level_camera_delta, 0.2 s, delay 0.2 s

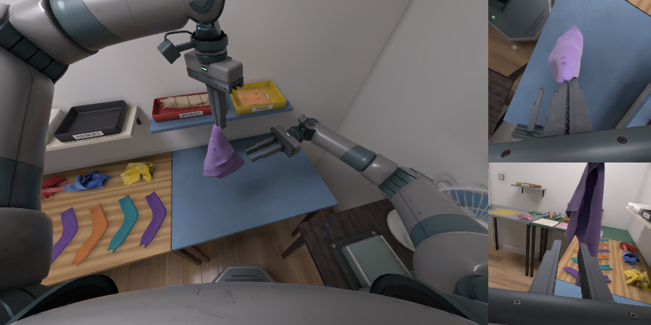R 26 440 379, -89 7 -46, -46 0 89, 26. L -66 294 370, -1 100 -1, -78 0 62, 2. Base. Head 0 52. Camera 808, 0 79 62, 100 0 0

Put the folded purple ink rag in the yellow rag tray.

R467499484 L500500500500500500498 B500500500 E500500
